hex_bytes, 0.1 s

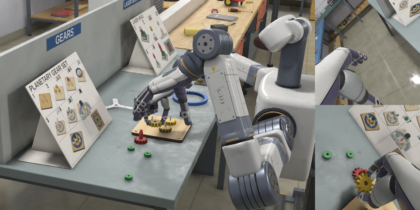R 28 746 1722, 1 100 -1, -98 0 -21, 21, tips 15 22 124, 15 71 125, 7 45 63, -10 42 56, -22 42 51. L 39 489 1157, 0 100 0, 96 0 -27, 96, tips 15 12 123, 21 -106 124, 4 -106 125, -13 -107 122, -28 -104 102. Camera 828, 2 37 93, 100 -5 0

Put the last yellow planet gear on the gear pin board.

6D57D4804800800800EFF800800800800800800800800800800800800800800800800800800800800800000800800800800800800800800800800800800800800800
